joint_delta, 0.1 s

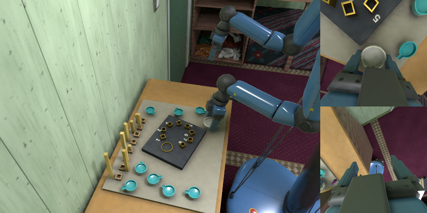R joints -2 10 103 0 -103 2, 523 -200 153, 17 0 -98, 0 -100 0, 94. L joints -14 -11 105 -7 -87 44, 394 167 36, 15 9 -99, 51 -86 0, 68. Torso joints 830. Camera 175 1003 935, 36 -63 -69, -88 -47 -3

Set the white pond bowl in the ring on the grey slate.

L500500502500497500490
